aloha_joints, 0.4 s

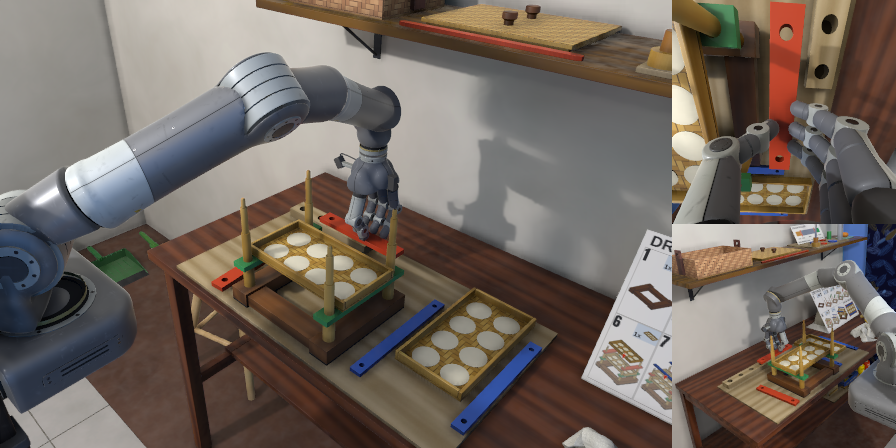R joints 36 59 49 74 -68 78 -3, 723 -97 125, 0 0 -100, 100 -3 0, 12, tips 0 -19 176, 30 17 178, 0 17 178, -30 16 178. Torso joints 753. Camera -133 -742 786, 64 56 -52, 66 -75 2
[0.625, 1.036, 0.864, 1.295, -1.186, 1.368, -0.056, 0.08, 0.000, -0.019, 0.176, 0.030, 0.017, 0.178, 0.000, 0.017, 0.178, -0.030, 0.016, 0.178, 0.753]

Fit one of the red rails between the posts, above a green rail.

[0.679, 0.902, 0.869, 1.384, -1.102, 1.386, 0.187, 0.00, 0.000, -0.003, 0.169, 0.030, 0.010, 0.175, 0.000, 0.008, 0.175, -0.030, 0.008, 0.175, 0.753]
